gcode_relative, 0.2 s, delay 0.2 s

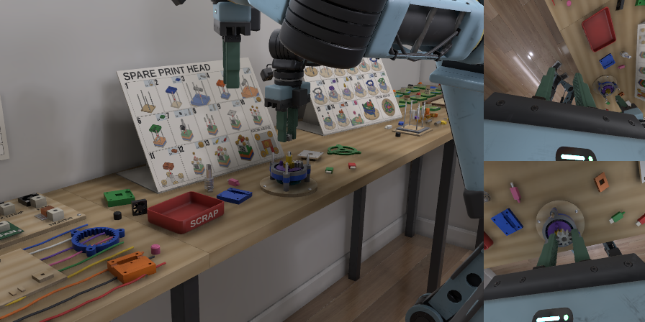R 440 23 120, 0 -1 -100, -28 -96 1, 25. L 400 369 301, 1 0 -100, 57 -82 1, 33. Base. Camera -5 1117 429, 44 -85 -30, -89 -46 0

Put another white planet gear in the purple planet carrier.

T1 G91 G1 X0.0 Y0.0 Z0.0 A0.0 B0.0 C0.0 S0.1
M100 (base) 0.4 0.5 0.1
